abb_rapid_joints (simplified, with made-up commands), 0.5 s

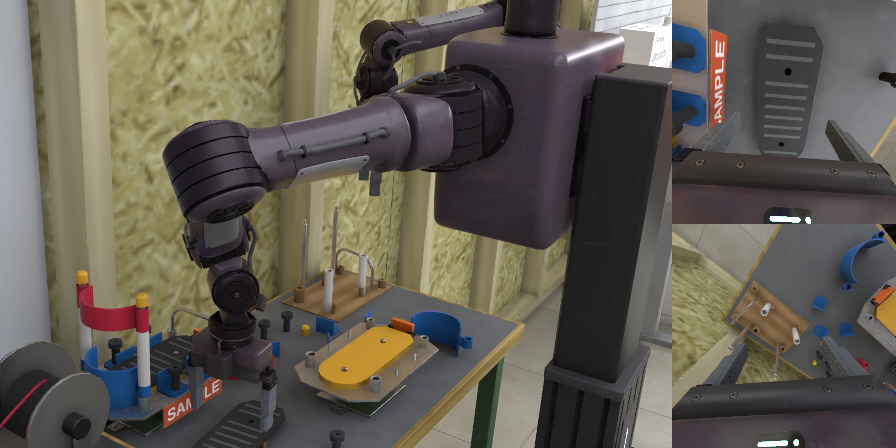R joints 118 55 -121 112 -76 11 101, 456 -253 271, 0 0 -100, -68 73 0, 95. L joints 84 68 -123 115 -54 -18 50, 345 312 65, 0 0 -100, -99 -14 0, 110. Torso joints 782. Base. Camera -336 1147 760, 49 -80 -34, -84 -54 5
T_ROB_R: MoveAbsJ [117.5,55.3,-121.2,112.1,-75.8,10.9,101.4], v10, fine, tool0;
T_ROB_R: g_MoveTo 95.4;
T_ROB_L: MoveAbsJ [84.1,68.1,-123.5,114.8,-54.5,-18.2,49.8], v10, fine, tool0;
T_ROB_L: g_MoveTo 110.0;
Set_torso [782.3];
Set_base [0.0,0.0,0.0];

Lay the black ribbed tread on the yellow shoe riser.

T_ROB_R: MoveAbsJ [118.6,55.9,-121.6,109.1,-77.4,11.8,100.0], v50, fine, tool0;
T_ROB_L: MoveAbsJ [79.2,66.5,-122.4,111.6,-50.7,-19.3,47.8], v50, fine, tool0;
